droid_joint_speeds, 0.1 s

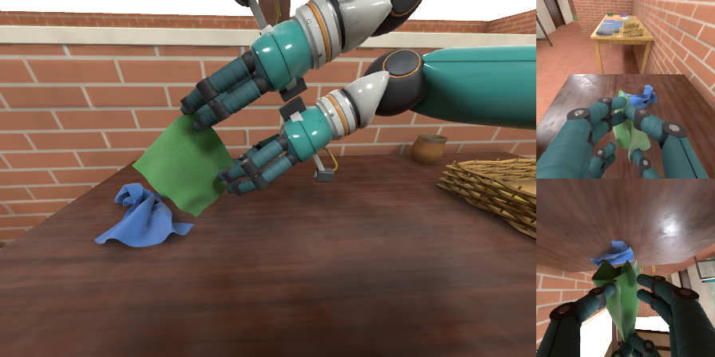R joints 62 45 -57 100 105 -42 -133, 444 51 137, 0 86 -51, -100 1 2, 29, tips 0 -24 145, 12 23 147, -12 23 147. L joints 123 8 -118 70 -70 113 68, 443 88 223, 0 87 -49, 100 -1 -1, 0, tips 0 7 143, 12 -7 145, -12 -6 145. Torso joints 479. Base. Head 0 29. Camera 199 0 260, 88 0 -48, 0 -100 0

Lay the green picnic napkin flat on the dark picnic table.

[0.00, 0.00, 0.00, 0.00, 0.00, 0.00, 0.00, 0.76, 0.000, 0.000, 0.000, 0.000, 0.000, 0.000, 0.000, 0.000, 0.000, 0.00, 0.00, 0.00, 0.00, 0.00, 0.00, 0.00, 1.00, 0.000, 0.000, 0.000, 0.000, 0.000, 0.000, 0.000, 0.000, 0.000, 0.000, 0.000, 0.000, 0.00, 0.00, 0.00]
